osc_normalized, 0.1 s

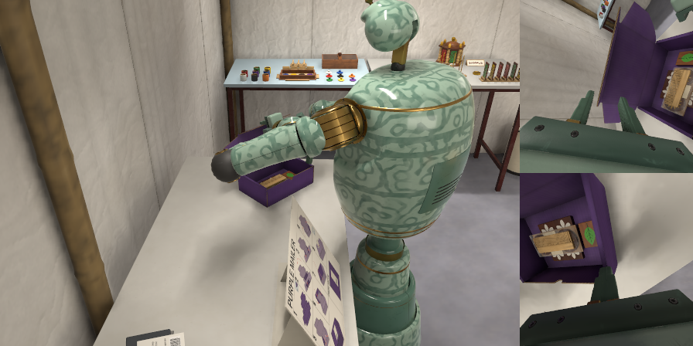R 466 -103 96, -1 27 -96, 7 -96 -27, 0. L 487 104 293, 90 -21 -38, -39 -2 -92, 44. Base. Camera -644 1022 982, 68 -53 -51, -63 -78 -3

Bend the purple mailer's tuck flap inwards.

[0.000, 0.000, 0.000, 0.000, 0.000, 0.000, 1.00, 0.000, 0.000, 0.000, 0.000, 0.000, 0.000, 0.20, 0.000, 0.000, 0.000]
